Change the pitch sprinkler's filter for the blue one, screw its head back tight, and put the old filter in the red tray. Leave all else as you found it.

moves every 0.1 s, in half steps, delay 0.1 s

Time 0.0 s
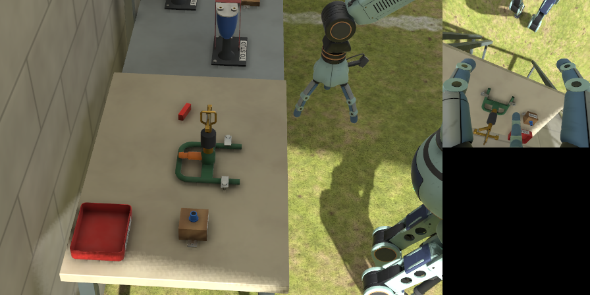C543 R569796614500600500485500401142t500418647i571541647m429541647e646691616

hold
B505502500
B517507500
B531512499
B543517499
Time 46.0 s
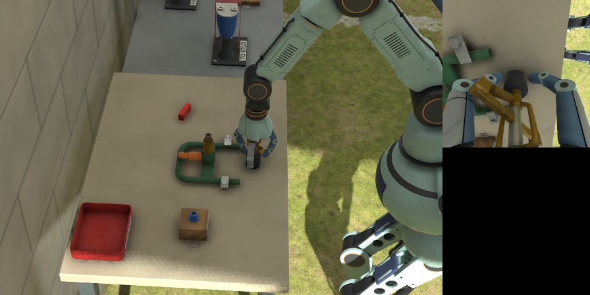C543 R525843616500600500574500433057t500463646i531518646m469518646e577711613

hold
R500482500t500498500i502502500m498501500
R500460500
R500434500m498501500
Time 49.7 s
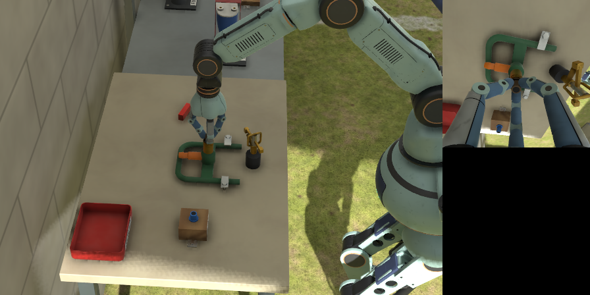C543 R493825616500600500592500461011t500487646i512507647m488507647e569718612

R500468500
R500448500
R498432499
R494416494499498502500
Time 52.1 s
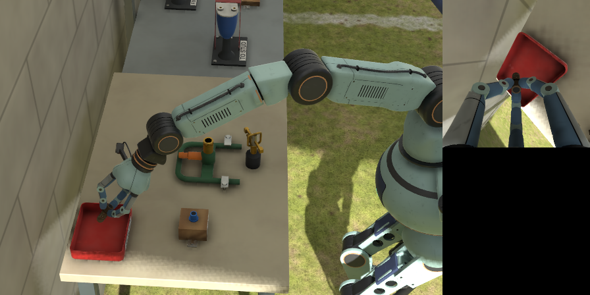C543 R433829552444581485583556494011t500487646i512507647m488507647e549756585

hold
R500502500499500502500
hold
hold
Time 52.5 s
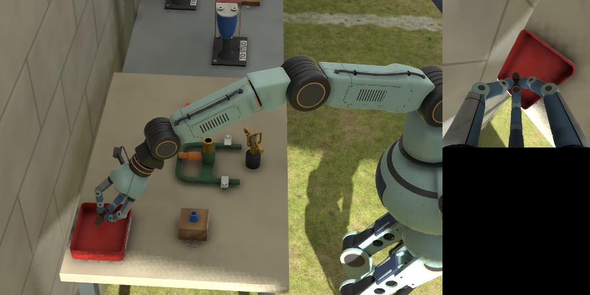C543 R432829551443581484582557494011t500487646i512507647m488507647e549757585

R497512501
R494524500
R492534499
R492538499i483492490m517490490
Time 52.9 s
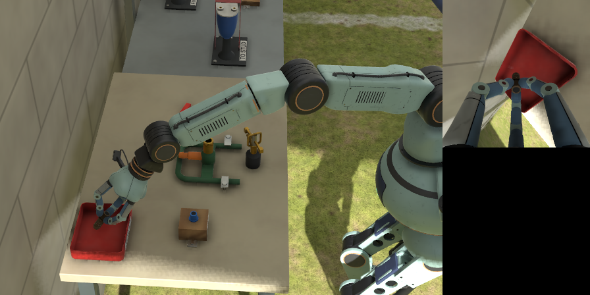C543 R431834551443581484582557494011t500487646i512507647m488507647e548761585

R494534500
R494520500
R496508501
hold
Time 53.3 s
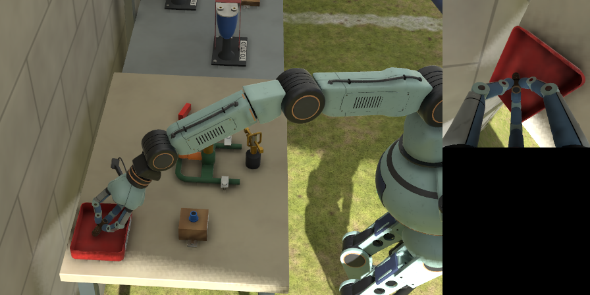C543 R430839551443581484582557494011t500487646i511507647m487507647e547766584

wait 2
Rt500506497i491496495m509495495
Rt500501500i499500500m501500500
Rt500498500i502501500m498501500
Rt500496500i503502500m497502500
Rt500492499i507504499m494503499
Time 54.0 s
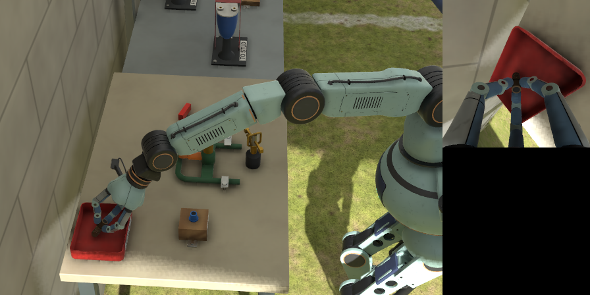C543 R430839551443581484582557494017t500484646i514508647m485509647e547766584

Rt500493500
hold
hold
hold
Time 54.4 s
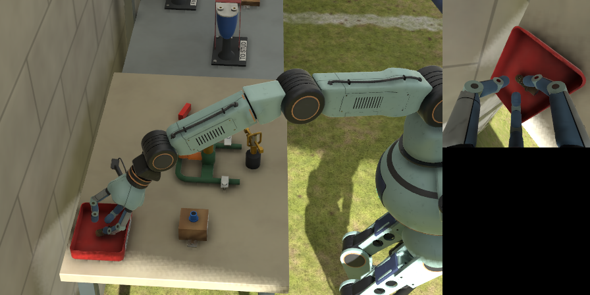C543 R430839551443581484582557494029t500477646i519512646m480511646e547766584

hold
hold
R508484503
R516464504501500498500t500498500i502501500m498501500
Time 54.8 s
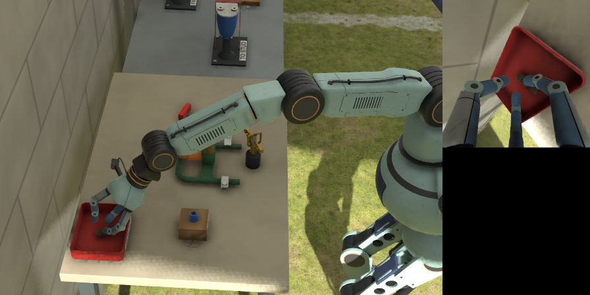C543 R430839551443581484582557494030t500477646i520512646m480511646e547766584

R528440506502502488500
R540432506504504476500
R555434507507506469500
R572450507508508465500
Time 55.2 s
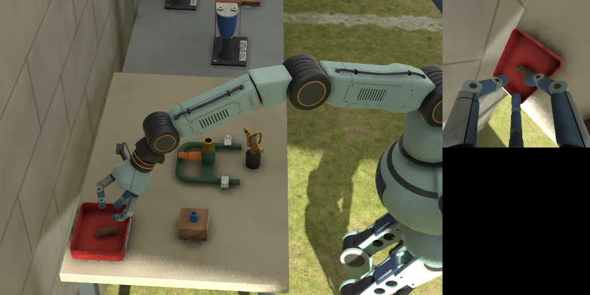C543 R439825553455589488589545493034t500475646i521513646m478512646e550754585

R585462507507508464500
R591476507507508464500
R593488508507508464500
R593494506507508464500
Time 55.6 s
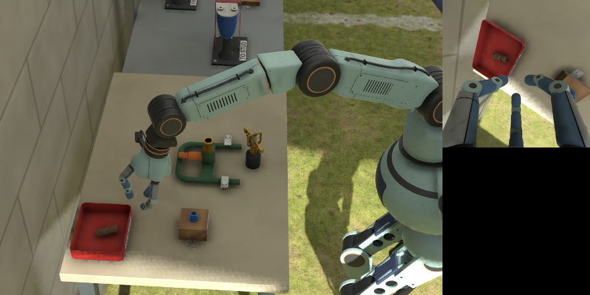C543 R459819555478597495597521489034t500475646i522513646m478512646e554744585

R593500506508506465500
R593508506508506467500
R586524508504504476500
R578536509
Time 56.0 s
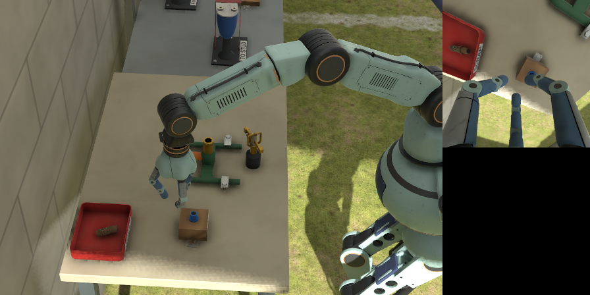C543 R476820556497600499599503485034t500475646i522513646m478512646e557738584

R556538505
R529532502
R511520500
hold
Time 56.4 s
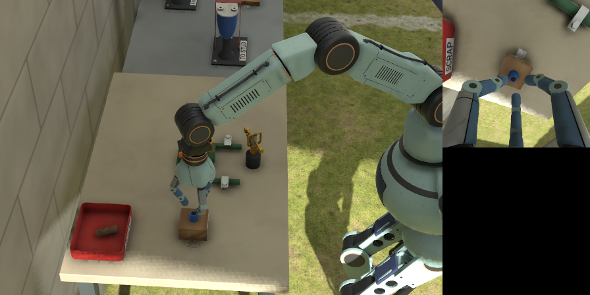C543 R486828557500600500599500485034t500475646i522513646m478512646e561731586

hold
R497510497
R491522495t500503499i496497498m505498498
R491530495t500502500i498499500m502499500
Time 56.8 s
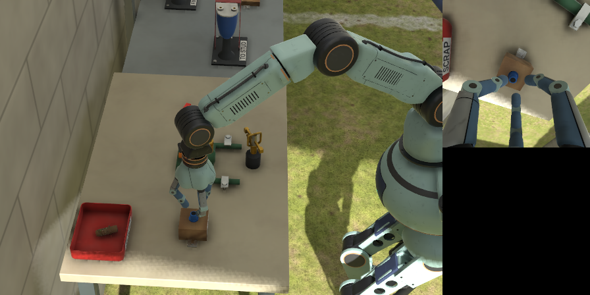C543 R486830556500600500599500485032t500476646i521512646m479512646e560733585

R494534498t500504499i495497498m505497498
R496528499t500508497i490494496m510494496
R500520500t500501500i499499500m501499500
R500510500t500496502i504502503m496503503
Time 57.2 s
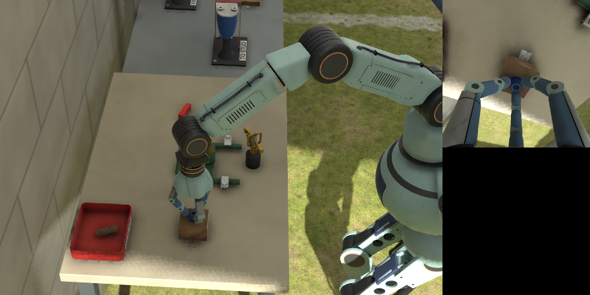C543 R485836556500600500599500485017t500482644i514508643m486508643e558736584

Ri506504503m494504503
hold
Rt500505500i496498500m504498500
Rt500505500i496498500m504498500
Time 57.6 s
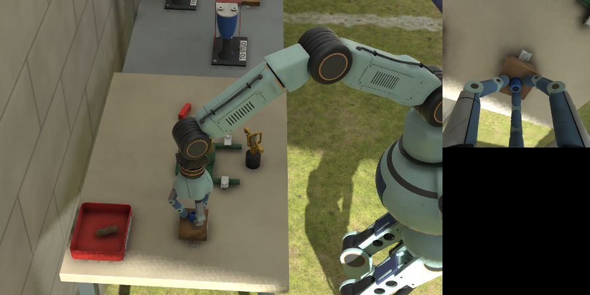C543 R485837556500600500599500485027t500478647i519511646m482511646e558737584

Rt500505500i496497500m504498500
Rt500505500i496497500m504497500
Rt500505500i496498500m504497500
Rt500505500i496498500m504497500
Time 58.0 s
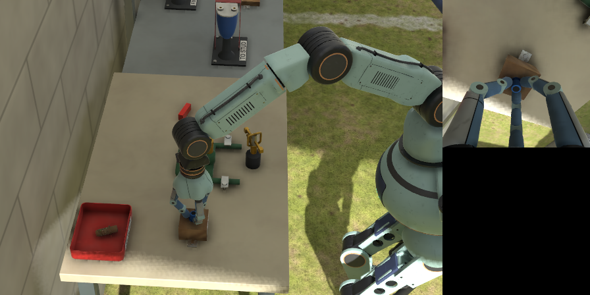C543 R485837556500600500599500485016t500484647i514508647m486508647e558737584

Rt500501499i498499499m501499499
Rt500505497i493495496m507496496
R500500500t500510494i487492492m513492492
Rt500513493i484491490m516491490
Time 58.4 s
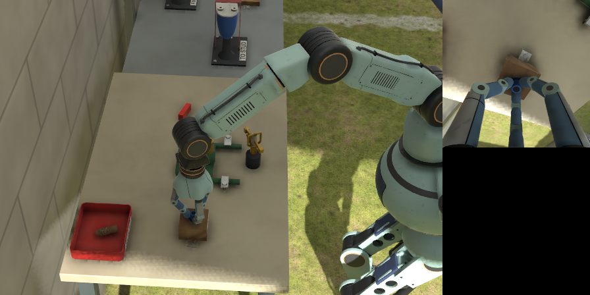C543 R485837556500600500599500485012t500486646i512507646m487507646e558736584

Rt500512494
hold
hold
R500486500
R500470500
